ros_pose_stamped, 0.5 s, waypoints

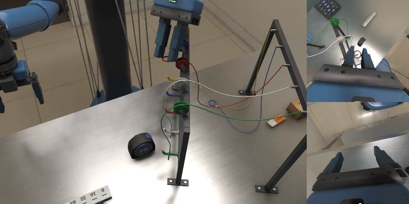R 355 -358 95, 8 -5 -100, 0 100 -5, 94. L 521 9 288, 40 -39 -83, -81 -57 -13, 24. Base. Camera 938 -180 659, -61 23 -76, 36 93 0
right_pose: {position: {x: 0.3552, y: -0.3582, z: 0.0946}, orientation: {x: -0.001, y: 0.999, z: -0.023, w: 0.039}}
right_gripper: {position: 0.0940}
left_pose: {position: {x: 0.5208, y: 0.0088, z: 0.2883}, orientation: {x: 0.838, y: -0.459, z: 0.283, w: 0.077}}
left_gripper: {position: 0.0241}
base: {forward: 0.0000, left: 0.0000, turn_left: 0.000}

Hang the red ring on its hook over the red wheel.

right_pose: {position: {x: 0.3553, y: -0.3580, z: 0.0946}, orientation: {x: -0.001, y: 0.999, z: -0.023, w: 0.039}}
left_pose: {position: {x: 0.5105, y: -0.0218, z: 0.1845}, orientation: {x: 0.821, y: -0.503, z: 0.193, w: -0.188}}
left_gripper: {position: 0.0162}
